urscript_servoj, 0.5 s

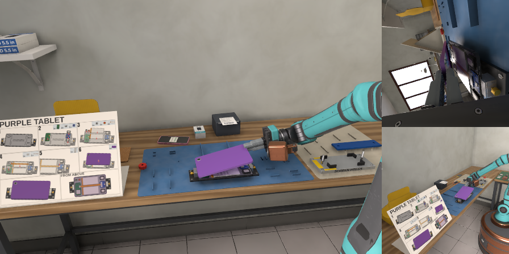R joints 5 -10 138 81 84 142, 475 184 84, 7 98 -19, -2 -19 -98, 6. Base. Camera -385 520 614, 89 -13 -43, -16 -99 -5
servoj([0.0868, -0.1787, 2.4134, 1.4082, 1.4629, 2.4864])
rq_move(241)
set_base([0.000, 0.000, 0.0000])

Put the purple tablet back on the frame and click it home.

servoj([0.0863, -0.1721, 2.4185, 1.4099, 1.4611, 2.4753])
rq_move(207)
set_base([0.000, 0.000, -0.0001])
